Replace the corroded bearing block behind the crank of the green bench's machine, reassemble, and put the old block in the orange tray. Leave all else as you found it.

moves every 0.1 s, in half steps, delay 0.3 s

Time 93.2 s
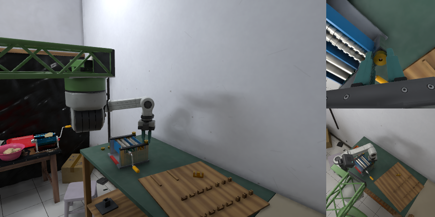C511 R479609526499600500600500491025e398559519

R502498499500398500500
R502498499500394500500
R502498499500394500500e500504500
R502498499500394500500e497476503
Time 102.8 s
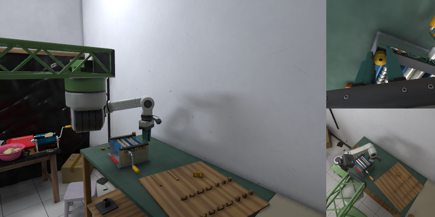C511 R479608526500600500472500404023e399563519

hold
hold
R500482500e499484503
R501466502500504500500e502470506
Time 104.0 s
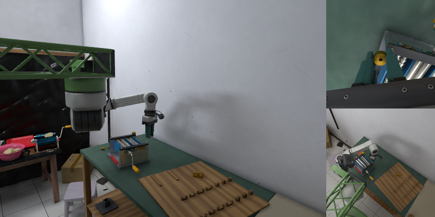C511 R486603532500600500435499424023e406558522

R535554534500602500500e535512505
R534554537500602500500e537512504
R533556535499602498500e535514503
R533556535501602497500e539520502
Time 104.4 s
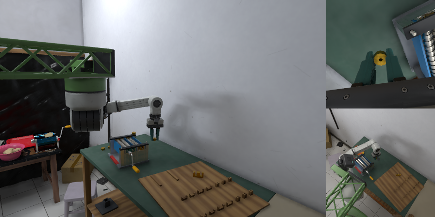C511 R493612540500600500401500489023e414561523

R533558533502598499500e542530498
R529558530502588499500e539526497
R519556519502560499500e528524497
R510552509502530499500e513522495
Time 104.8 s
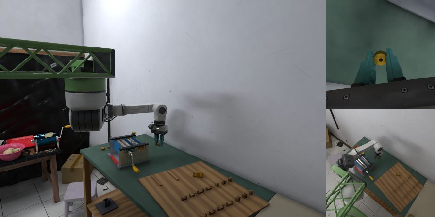C511 R500625548500600499420501560023e422565523

R503540501
R500524500
R500510500
R500502500
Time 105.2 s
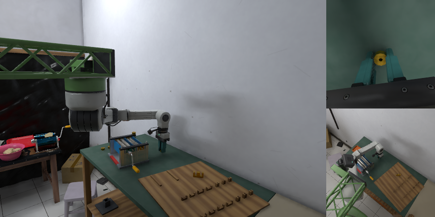C511 R504636552500600500447500585023e427570522

hold
hold
R500500500500500500511
hold
hold
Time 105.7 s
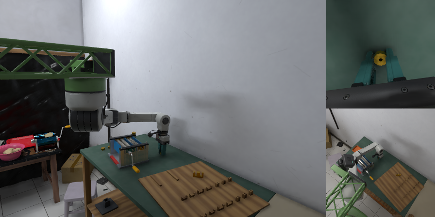C511 R504639552500600500447500585023e427571522

hold
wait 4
R498486501
R497464499500502500500
R486442503500522500504
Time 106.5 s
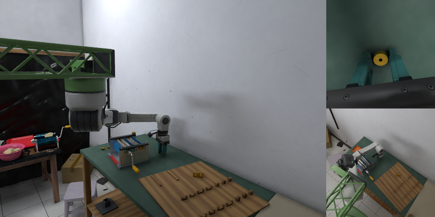C511 R504639552500600500447500585034e427571522

R465430508498556501500
R443428513498586501500e449452505
R435430514500602500500e437450501
R431434515500610500500e437462496
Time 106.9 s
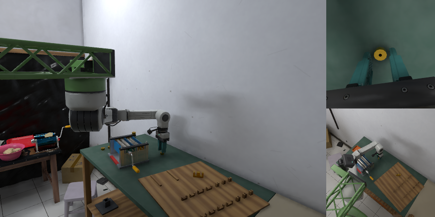C511 R502630552500600500457500591034e423566523

R430436518500612500500e444486492
R430438518500610500500e445492489
R431442515500608500500e454502488
R433450515500608500500e458500489
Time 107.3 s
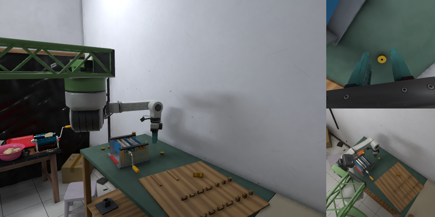C511 R488615555500600500531500595038e410558523

R434464516500608500500e457498487
R432476517501606502500e457500485
R434484516501606502500e459502485
R439490515500600500500e461504484
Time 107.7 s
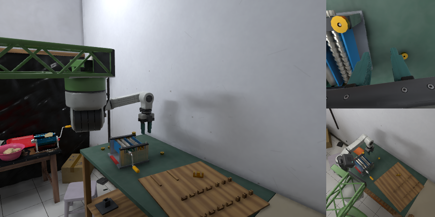C511 R473604559500600500590500544038e400558520

R449496511500582500500
R463502509500560500500
R482504504500532500500
hold
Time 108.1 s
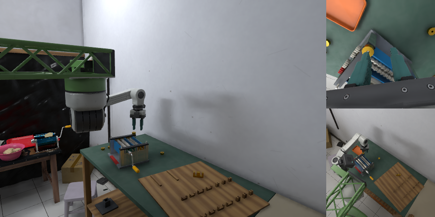C511 R459601562500600500596500472038e392558517

hold
R500500500
R500502500
R500514500e497498499
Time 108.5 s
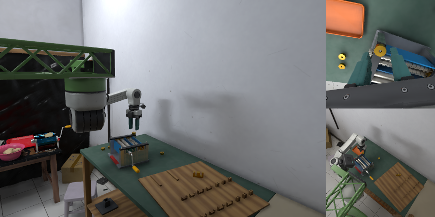C511 R456601563500600500588500453038e390558516

R500524500e495498498
R498526501e495498498
R498524501e495500498
R500522500e497502499
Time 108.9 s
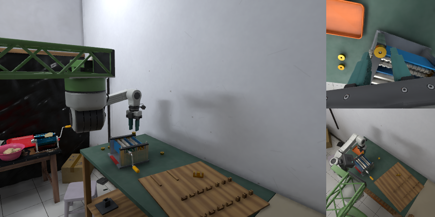C511 R456604563500600500588500453038e390558516

R500518500
hold
R500502500
R499500498500500500462
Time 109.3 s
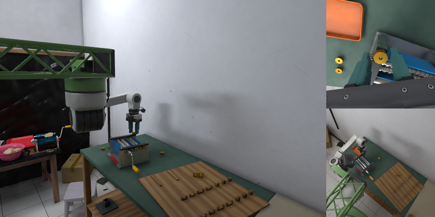C511 R456609563500600500588500453038e389559515

hold
hold
hold
hold
hold
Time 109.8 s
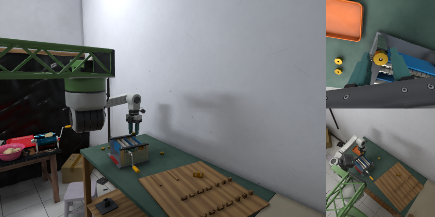C511 R456610563500600500588500453034e389559515

hold
R500498500500468500500
R500498500500426500500
R500498500500400500500
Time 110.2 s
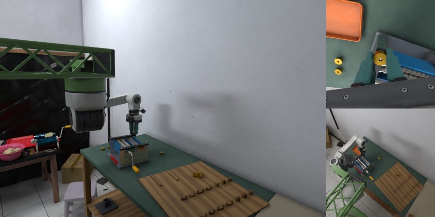C511 R456610563500600500588500453024e389559515

R500498500500394500500e502508499
R500498500500392500500
R498498501500392500500
R498498501500392500500e502510499
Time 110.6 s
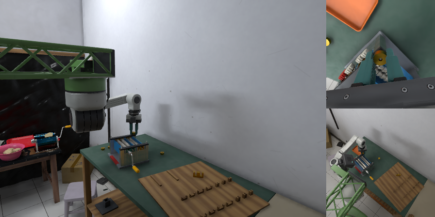C511 R456610563500600500599500516024e389562515

R498498501500392500500
R498498501499392503500
R500498500498392501500e500498500
R500498500500392500500e496484501
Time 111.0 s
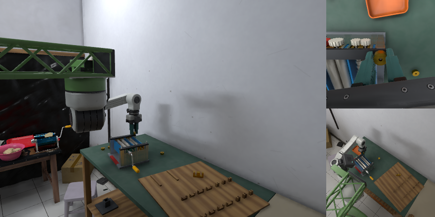C511 R456610563500600500558500582023e390564515

R499498498498392501500
R499498498498394501500e502506499
R499498498498394501500
R500498500498392501500e501494502
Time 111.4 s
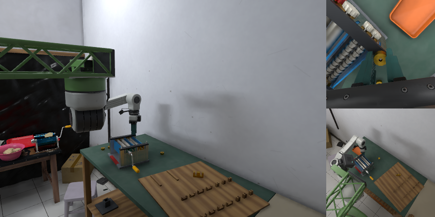C511 R456609563500600500482500598023e390564515

R500498500498392501500e496486501
R500498500500392500500
R500498500500392500500e499506498
R500498500500392500500
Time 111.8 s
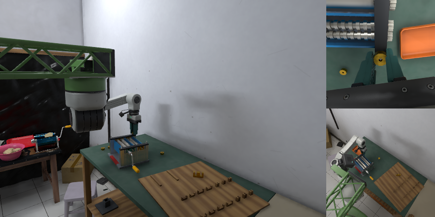C511 R456609563500600500418500557023e390564515

R500498500500392500500e498492501
R500498500500394500500e496486501
R500498500500394500500
R500498500500392500500
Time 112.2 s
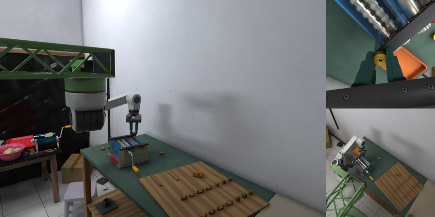C511 R456609563500600500402500481023e390564515

R500498500500392500500e500498500
R500498500500392500500e496484501
R500498500500394500510
R500498500500424500508e499506498
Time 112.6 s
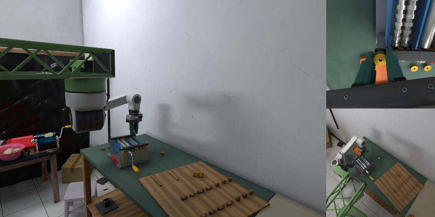C511 R456609563500600500444500417023e390565515

R500498500500466500500
hold
hold
hold
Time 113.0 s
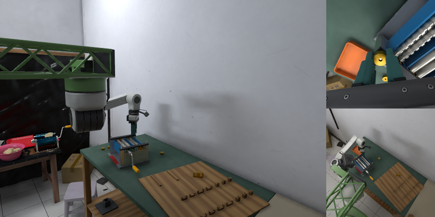C511 R456609563500600500495500400023e390564515

hold
R499500498500532500500
R499500498500574500500e496486501
R500498500500598500500
R500498500500606500500
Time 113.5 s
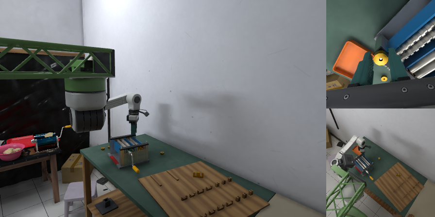C511 R456609563500600500493500400031e390564515

R500500500499606498500e496490499
R500500500499606498500
R500498500500606500500
R499500498501608502500e499484503
